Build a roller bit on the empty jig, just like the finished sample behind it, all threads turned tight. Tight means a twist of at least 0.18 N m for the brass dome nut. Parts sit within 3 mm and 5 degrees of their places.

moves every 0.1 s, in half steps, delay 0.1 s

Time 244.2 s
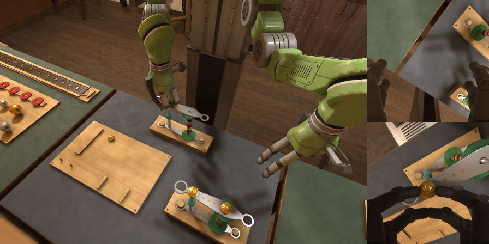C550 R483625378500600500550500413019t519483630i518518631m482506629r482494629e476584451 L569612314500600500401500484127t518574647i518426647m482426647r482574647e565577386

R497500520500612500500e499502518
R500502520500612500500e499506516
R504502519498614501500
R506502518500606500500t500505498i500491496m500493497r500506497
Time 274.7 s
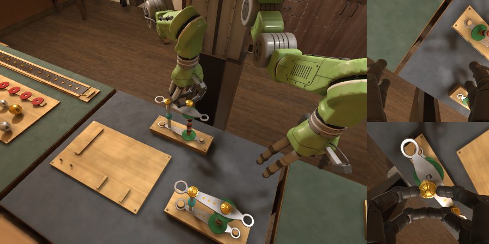C550 R503620377500600500413500450021t519482630i518519631m482504630r482492630e479578447 L569612314500600500401500484127t518574647i518426647m482426647r482574647e565577386

R504520489
R504518495
R500512500
R500510503
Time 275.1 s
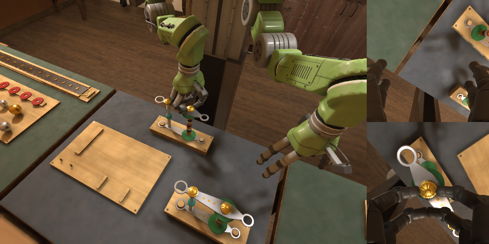C550 R504625374500600500413500451021t519482630i518519631m482504630r482492630e480581445 L569612314500600500401500484127t518574647i518426647m482426647r482574647e565577386

hold
hold
hold
hold
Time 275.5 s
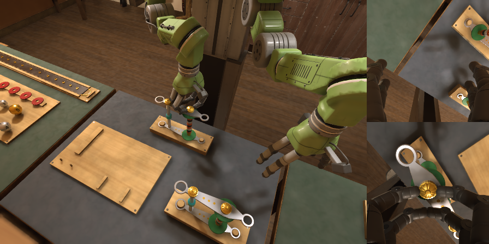C550 R504625375500600500413500450021t519482630i518519631m482504630r482492630e480581445 L569612314500600500401500484127t518574647i518426647m482426647r482574647e565577386

R505500504500546500500t499506498i501490496m500492496r500508496
R512500506500592500500i501489495m500491495r500509495
R518500504500610500500t500507497i501489495
R518500501500612500500i501490495m500491494e507506490
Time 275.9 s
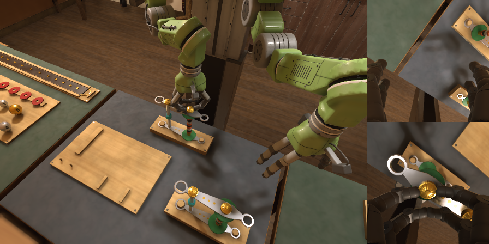C550 R506625375500600500400500492020t518482631i518518631m482504630r482492630e480583445 L569612314500600500401500484127t518574647i518426647m482426647r482574647e565577386

R515500496500612500500i501490495e507498490
R512500493500612500500e508500487
R511500492499612498500e506502485
R507500490499612498500e506500485
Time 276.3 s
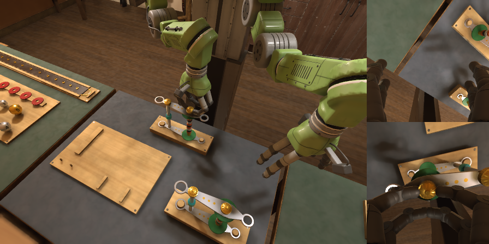C550 R510625373500600500428500569020t519482631i518518630m482504630r482492630e482584442 L569612314500600500401500484127t518574647i518426647m482426647r482574647e565577386

R504500489500612500500i501490496e505500484 Le500498500
R500500487500612500500i501490496
R495500486499612498500i501490496e504500485
R492498486499612498500i502490496e500494487
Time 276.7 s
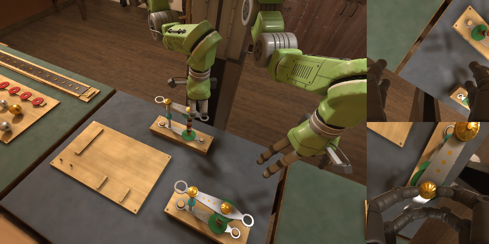C550 R511625370499600500503500600020t519482631i518518630m482504630r482492630e483585439 L569612314500600500401500484127t518574647i518426647m482426647r482574647e565577386

R489498488499612498500i502490495e500498487
R486500491499612498500i502490495e500502490
R482500493499612498500i502490495e498502491
R479498496500612500500i502490495e498502494
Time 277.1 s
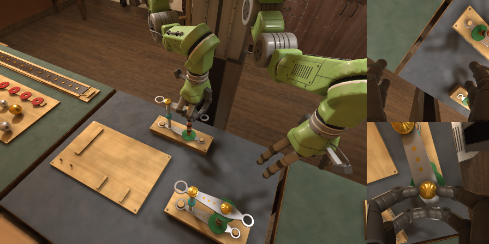C550 R510625366500600500576500564020t519482631i518518631m482504630r482492630e483584436 L569612314500600500401500484127t518574647i518426647m482426647r482574647e565577387

R478498501500612500500i502490496e496502498
R480498503499610498500i502489495e494500502
R480498507499610498500i502489495e494496505
R480498510500612500500i502489495e493498508
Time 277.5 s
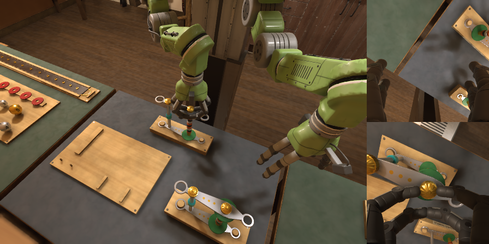C550 R506625366500600500599500487020t519483630i518519631m482504630r482492630e483585436 L569612314500600500401500484127t518574647i518426647m482426647r482574647e565577387

R482498513500612500500i502489495e494500509
R484498515500612500500i502489495e494500512
R488498517500612500500i502489495e494502515
R492498519499612498500i502489495e495502516
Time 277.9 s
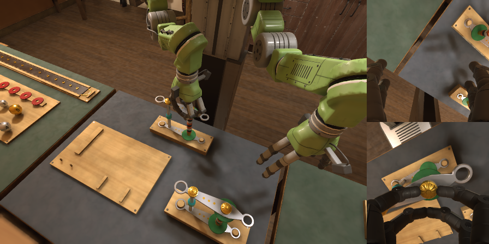C550 R503625368500600500556500417020t519483630i518519631m482504630r482492630e481585438 L569612314500600500401500484127t518574647i518426647m482426647r482574647e565577387

R496498521499612498500i502489495e495498516
R500498520500612500500i503489495e497502512
R504498519500610500500i503489495
R506498518500604500500t500504498i502491496m500493496r500507496
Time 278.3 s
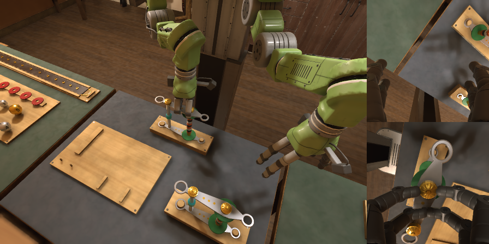C550 R502625372500600500476500403020t519483631i518519631m482504630r482492630e480585442 L569612314500600500401500484127t518574647i518426647m482426647r482574647e565577387

R504498512500566500500t500501499i501497499m500497499r500503499
Rt500499500i500501500m500501500r500499500
Rt500499500
Rt500499500i500502500m500502500r500498500
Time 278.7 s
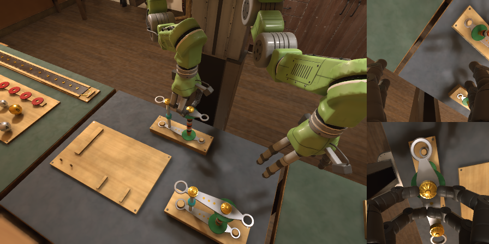C550 R503625373500600500440500420023t519481631i518521631m482505631r482491631e480588443 L569612314500600500401500484127t518574647i518426647m482426647r482574647e565577386

Rt500498500i500502500m500502500r500498500
Rt500495500i500506500m500507500r500493500
Rt500492500i500509500m500517500r500486500
Rt500495500i500506500m500516500
Rt500499500i500501500m500512500
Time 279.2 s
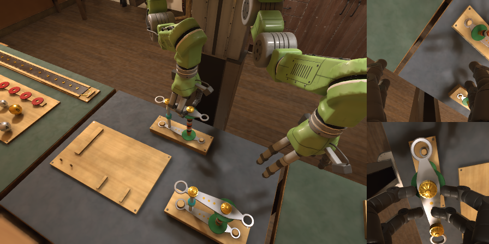C550 R503625373500600500441500420036t519475631i518527631m482515631r482482631e480588443 L569612314500600500401500484127t518574647i518426647m482426647r482574647e565577386

Ri500497500
Ri500496499
hold
hold
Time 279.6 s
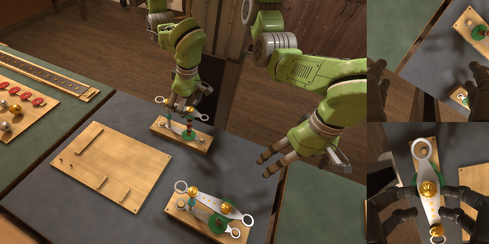C550 R503625373500600500441500420034t519475631i518525631m482524631r482476631e480588443 L569612314500600500401500484127t518574647i518426647m482426647r482574647e565577386

Ri500499500
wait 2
R496496495500454500500
R495494486500406500500
R495494484500388500500
R498496484500388500500
